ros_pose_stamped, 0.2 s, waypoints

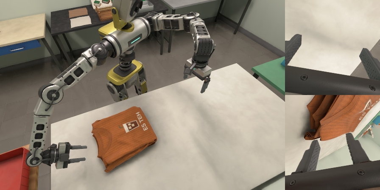R 249 -588 125, 43 71 -56, -44 71 55, 50. L 514 -14 351, 3 1 -100, -95 30 -3, 110. Base. Camera 675 -566 912, -43 46 -78, 76 65 -4
right_pose: {position: {x: 0.2487, y: -0.5881, z: 0.1245}, orientation: {x: -0.130, y: 0.874, z: 0.361, w: 0.299}}
right_gripper: {position: 0.0499}
left_pose: {position: {x: 0.5135, y: -0.0142, z: 0.3511}, orientation: {x: -0.592, y: 0.806, z: -0.004, w: 0.017}}
left_gripper: {position: 0.1100}
base: {forward: 0.0000, left: 0.0000, turn_left: 0.000}

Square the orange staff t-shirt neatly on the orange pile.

right_pose: {position: {x: 0.2592, y: -0.5891, z: 0.1174}, orientation: {x: -0.060, y: 0.886, z: 0.370, w: 0.272}}
left_pose: {position: {x: 0.5134, y: -0.0144, z: 0.3512}, orientation: {x: -0.592, y: 0.805, z: -0.005, w: 0.017}}
base: {forward: -0.0001, left: 0.0000, turn_left: 0.000}
